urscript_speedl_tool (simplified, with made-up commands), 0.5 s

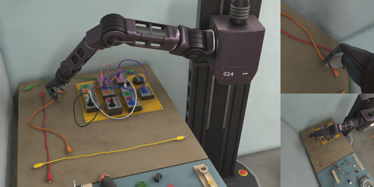R -362 815 1221, 4 98 17, -96 -1 28, 0, tips 13 37 104, 14 44 106, 5 38 52, -8 36 47, -18 35 43. Base. Camera 829, -1 55 84, 100 1 0

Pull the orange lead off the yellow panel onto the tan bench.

speedl(in_tool([0.006, 0.000, 0.004, 0.00, 0.00, 0.00]), a=5)
rq_move(255)
set_thumb([0.000, 0.000, 0.000])
set_index([0.000, 0.000, 0.000])
set_middle([0.000, 0.000, 0.000])
set_ring([0.000, 0.000, 0.000])
set_little([0.000, 0.000, 0.000])
set_base([0.000, 0.000, 0.000])
